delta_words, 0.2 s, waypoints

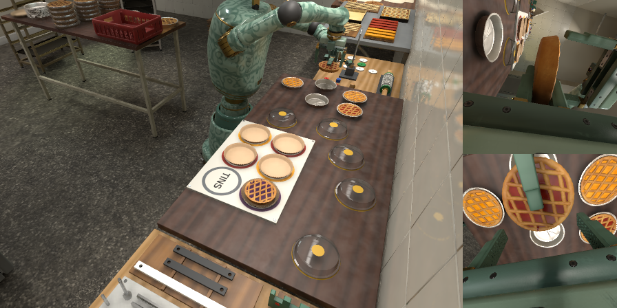R 478 613 1384, 1 100 2, 90 0 -44, 110. L 496 651 1416, -44 1 -90, -1 -100 0, 18. Base. Camera 790, 0 66 75, 100 0 0

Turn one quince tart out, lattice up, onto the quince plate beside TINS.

R right 5 down 21 away 1 L right 0 tipaway 0 close 2 B500500500
